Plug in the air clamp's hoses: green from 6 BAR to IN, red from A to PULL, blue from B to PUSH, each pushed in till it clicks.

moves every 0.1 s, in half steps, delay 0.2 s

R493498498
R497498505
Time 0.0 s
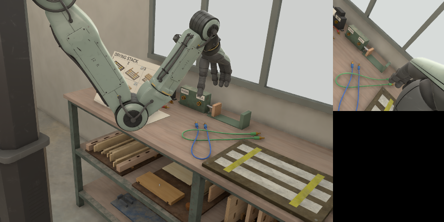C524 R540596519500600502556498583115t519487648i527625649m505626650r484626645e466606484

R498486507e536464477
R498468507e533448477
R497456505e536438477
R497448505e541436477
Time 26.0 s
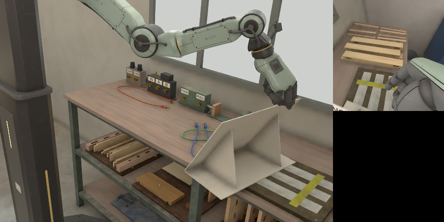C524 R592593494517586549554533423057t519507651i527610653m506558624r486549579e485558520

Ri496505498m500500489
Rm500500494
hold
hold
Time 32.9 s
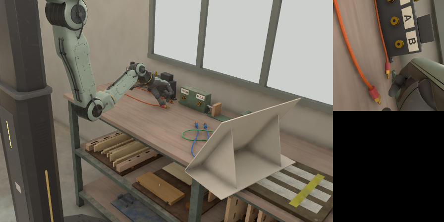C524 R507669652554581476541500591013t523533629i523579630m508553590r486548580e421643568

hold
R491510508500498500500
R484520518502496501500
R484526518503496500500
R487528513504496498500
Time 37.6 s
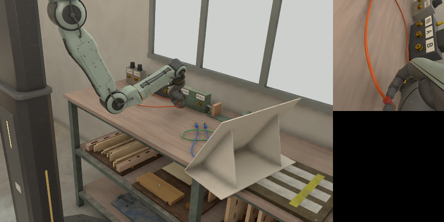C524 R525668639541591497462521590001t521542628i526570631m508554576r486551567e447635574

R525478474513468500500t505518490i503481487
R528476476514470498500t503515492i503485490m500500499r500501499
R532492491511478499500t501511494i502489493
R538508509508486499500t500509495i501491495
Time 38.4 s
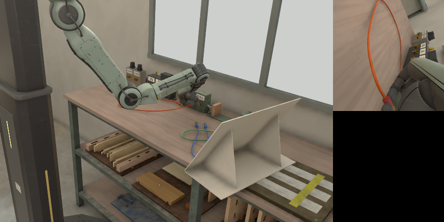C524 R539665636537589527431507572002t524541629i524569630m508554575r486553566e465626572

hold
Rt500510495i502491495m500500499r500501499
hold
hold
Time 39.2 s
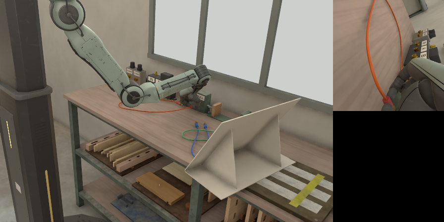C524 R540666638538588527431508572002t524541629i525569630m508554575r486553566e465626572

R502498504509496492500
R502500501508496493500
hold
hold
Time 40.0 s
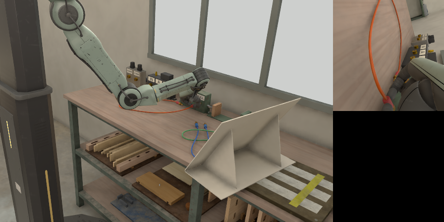C524 R542665639543582537427508568002t524541629i525569630m508554575r486553566e463628571

R507498508499498502500
R508498506
R507498508t500511494m500500501r500499501
R507500508
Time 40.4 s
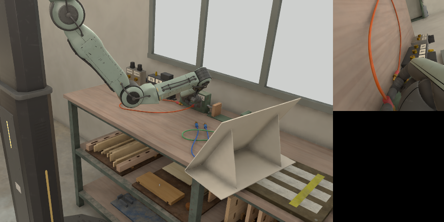C524 R543665641541583537426507567002t524541629i525569630m508554575r486553566e466626572

Rt500513493i502488494
Rt500515492i502486493
Rt501518490i503484491
Rt501520489i504482489
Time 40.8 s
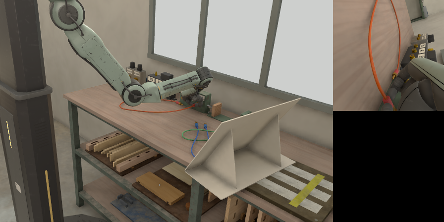C524 R544665642541583536426507567002t524541629i525569630m508554575r486552567e467625573

Rt501522488i504481488
R505500504
R509500504t501522487
R512498507
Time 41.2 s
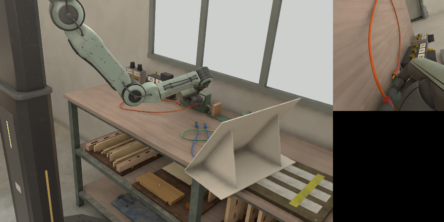C524 R544665642541583537426507567002t524541629i524569630m508554576r486552567e467625573

R514498511
R514500511
R513500510
R511504509
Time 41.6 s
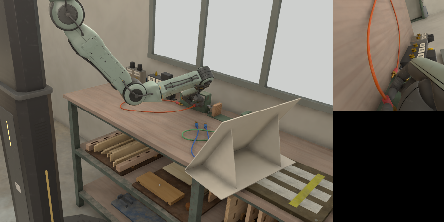C524 R545665642541583537426507567001t524541629i525569630m508554576r486552567e468624574

R513504510
R511504509t500520489i503480487
hold
hold
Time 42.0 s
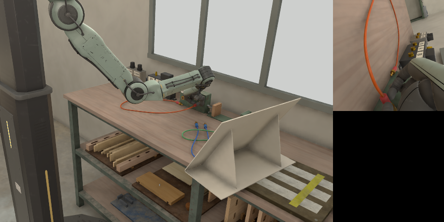C524 R546665643541583537426507567001t524542628i525570631m508554576r486552567e469623574

hold
R505506504
R500506503
R499506502
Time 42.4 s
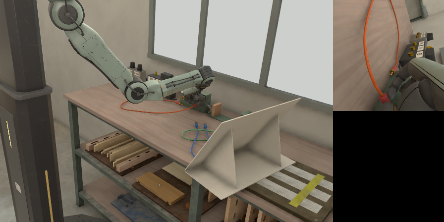C524 R546664644541583537426507567001t525542628i526570631m508554576r486552567e469623574

R497506500
hold
Rt500519489i503479486
hold
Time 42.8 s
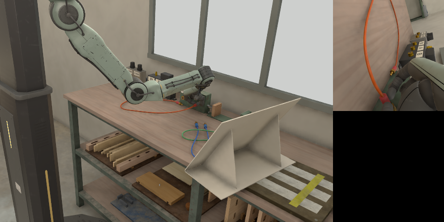C524 R546664644542583537426507567001t525542628i526570631m508554576r486552567e469623574

hold
Rt500515493i503484490
R502502501t500505498i501494497
Rt500499500i500501500
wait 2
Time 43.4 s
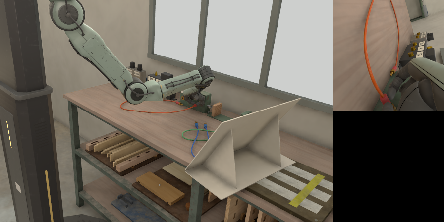C524 R546665643541583537426507567001t523542628i525570631m508554576r486552567e469623574

Rt500498500i500502500
Rt501496500i500504500
R500498500t500492501i499509500m500499504r500499503
R498490499m500498508r500499506
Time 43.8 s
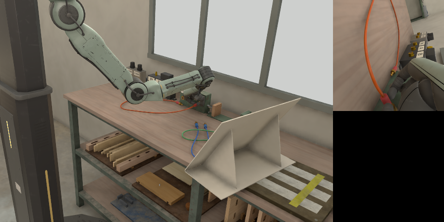C524 R546665644541583537426507567004t523540628i525572631m508554576r486552567e469623574

R495482496t499496501i499505500m500498509r500499507
R494474495t499499500i499501499m500499509r500499507
R493466492m500500506r500499506
R492464491r500498505
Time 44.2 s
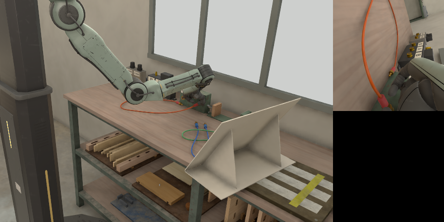C524 R545661643542583537426507567013t523533629i524580631m508552585r487550575e468623574

R493468492m500501502
R495480496
Rm500500501
hold
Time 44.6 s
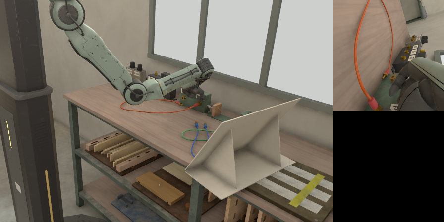C524 R544654641542583537426507567013t523534628i523579630m508553589r487548579e468624573

hold
R488502503501516508500t500498500i500502500
R475502506503532515500t499494500i499505500
R464504508505542519500i499505500
R458504508507548523500t500496500
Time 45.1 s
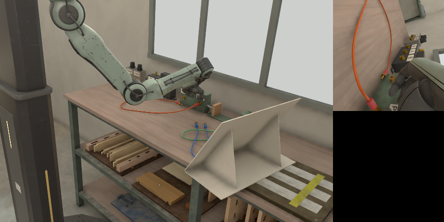C524 R542655642541585534432504573014t523533628i523580630m508552590r487548580e465626573

R457504510506552525500
R458506508506552525500
R458506508506552525500
R458506508506552525500
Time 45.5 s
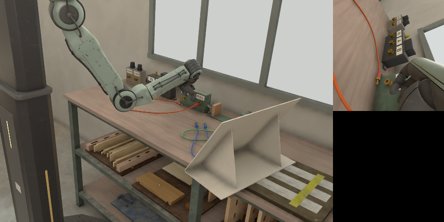C524 R533656643536591523464491593021t522528628i522585630m508552590r487548580e452634570

R458504508506552525500
R460506510506552525500
R461508515506552525500
R464510520506554525500
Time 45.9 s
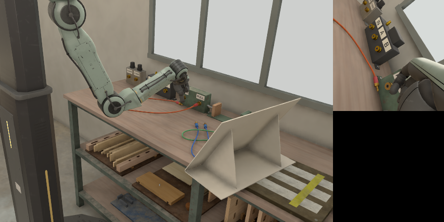C524 R525657644527595515500484599021t523528628i522585630m508552590r487548580e443638568

R468512529506554525500
R470516535506552525500
R472518539506552525500
R473518542506552525500
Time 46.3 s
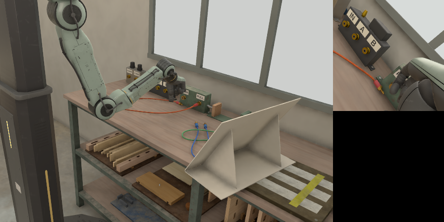C524 R516660649513598512543484589021t523528628i522585630m508552590r487548580e435640568

R474520543506552525500
R474518543506552525500
R474518541506554525500
R474518541506554525500
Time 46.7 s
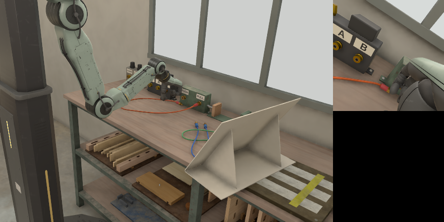C524 R509664659497599514580494560021t523528628i522585630m508552590r487548580e432640573

R476520545506552525500
R484518548506552522500
R500518553505548514500
R516516558502542507500
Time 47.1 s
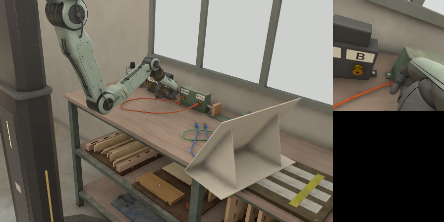C524 R503669669486596522597509524021t523528628i522585630m508552590r487548580e433638581

R520510550502532504500
R518506536502522501500
R511502519
hold
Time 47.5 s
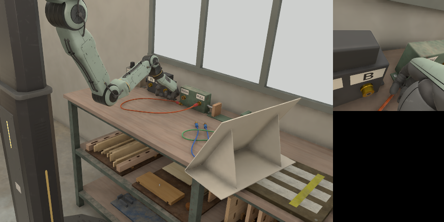C524 R506672680487595528599515495021t523528628i522585630m508552590r487548580e437632592

hold
hold
R500514497500502500500t500501500i500498500
R496524495499500502500t500505500i501495500
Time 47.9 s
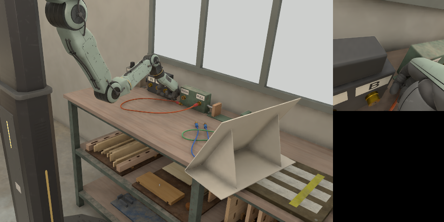C524 R507672682488595529599514493021t523528628i522585630m508552590r487548580e437632593

R493522487496494502500
R490514480494488501500
R485506476494482501500i500498500
R484500475494480501500
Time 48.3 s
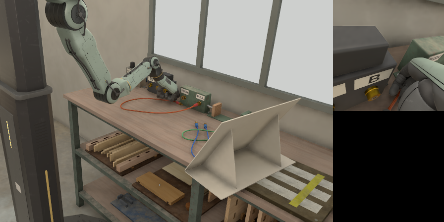C524 R506676680487596526599515495015t523532628i523580630m508552590r487548580e436633591

R485500473494480501500t500497500
R484500475493478500500t500502499i501495499m500500499r500500499
R483500469487468497500t499500500i500500501m500501500r500501500
R481500465482458494500t500502500i500498500m500501500
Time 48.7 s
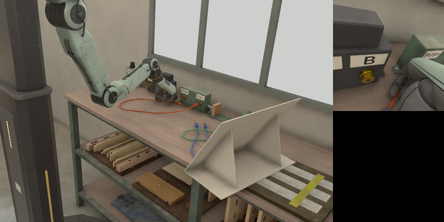C524 R502676674483597520598515509015t523532628i523579630m508552589r487548580e434636586

R480498464480454493500i500502501m500500501r500500501
R478500463478452493500i500501500
R478500463479450491500
R478500466480450490500
